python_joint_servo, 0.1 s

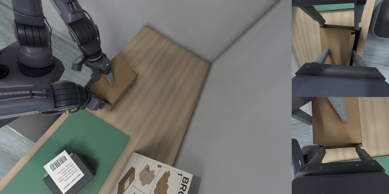R joints -18 43 24 86 -14 50 -45, 458 120 874, 1 46 -89, 100 -2 0, 99. L joints -36 6 -28 114 -26 45 -71, 435 210 895, 34 -2 -94, -94 3 -34, 76. Torso joints 366. Base. Camera 651 -56 1461, -2 47 -88, 84 48 24
right.servo_j([-0.312, 0.749, 0.417, 1.496, -0.246, 0.870, -0.784])
right.gripper.move(0.099)
left.servo_j([-0.626, 0.109, -0.481, 1.998, -0.454, 0.786, -1.233])
left.gripper.move(0.076)
torso.move(0.366)
base.move(0.000, 0.000, 0.000)

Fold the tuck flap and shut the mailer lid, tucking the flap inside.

right.servo_j([-0.316, 0.758, 0.410, 1.495, -0.251, 0.871, -0.780])
right.gripper.move(0.100)
left.servo_j([-0.625, 0.112, -0.482, 1.996, -0.449, 0.792, -1.236])
left.gripper.move(0.075)
